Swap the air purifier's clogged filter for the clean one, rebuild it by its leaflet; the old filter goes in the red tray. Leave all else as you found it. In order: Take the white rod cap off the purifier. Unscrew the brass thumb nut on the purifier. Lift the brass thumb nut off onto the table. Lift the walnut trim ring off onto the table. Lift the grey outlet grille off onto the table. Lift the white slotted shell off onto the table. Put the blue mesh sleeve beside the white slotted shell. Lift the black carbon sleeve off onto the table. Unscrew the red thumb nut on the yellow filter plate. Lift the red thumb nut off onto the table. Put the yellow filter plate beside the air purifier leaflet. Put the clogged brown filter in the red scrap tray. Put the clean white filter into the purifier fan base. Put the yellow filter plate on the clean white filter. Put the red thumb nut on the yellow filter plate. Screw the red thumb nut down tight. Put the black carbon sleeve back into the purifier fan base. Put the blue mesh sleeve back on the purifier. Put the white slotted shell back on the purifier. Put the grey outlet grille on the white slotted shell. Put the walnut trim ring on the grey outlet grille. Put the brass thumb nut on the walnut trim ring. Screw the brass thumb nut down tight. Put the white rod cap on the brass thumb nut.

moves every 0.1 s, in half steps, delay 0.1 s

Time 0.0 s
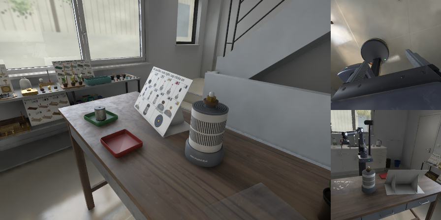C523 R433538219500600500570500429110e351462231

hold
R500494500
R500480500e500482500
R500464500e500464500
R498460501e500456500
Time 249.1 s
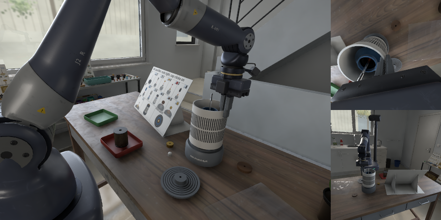C523 R546560375500600499555500417004e475470339

R497512497
hold
R497502499
R498502501500498500500
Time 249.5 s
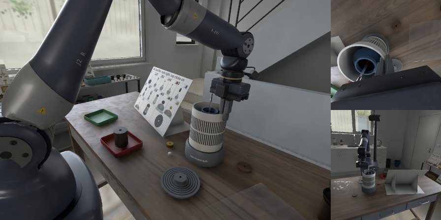C523 R546562375500600500555500417004e476470339

hold
hold
R498502501500500500522
hold
hold
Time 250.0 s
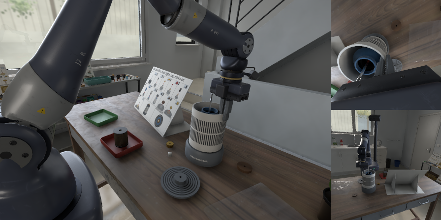C523 R546562375500600500556500417014e476470339

hold
hold
hold
R499476498
R496454495500500500531
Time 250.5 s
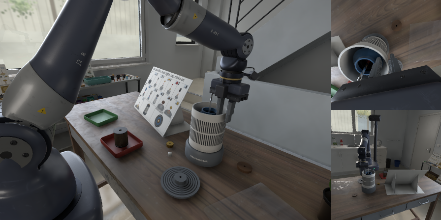C523 R546562375500600500556500417026e476470339

R482448485
R467460471
R443482452
R426504439
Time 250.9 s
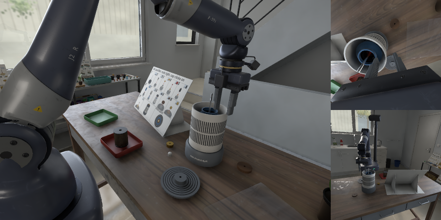C523 R542553372500600500556500417047e471466336

R419530437
R425554444
R440574457
R451588469
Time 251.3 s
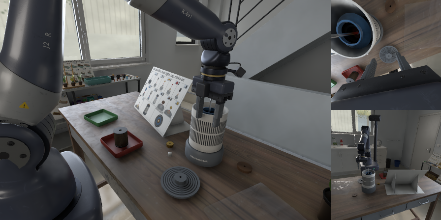C523 R526559359500600500556500417057e459458328

R457596475
R458596477
R457592475
R459584474
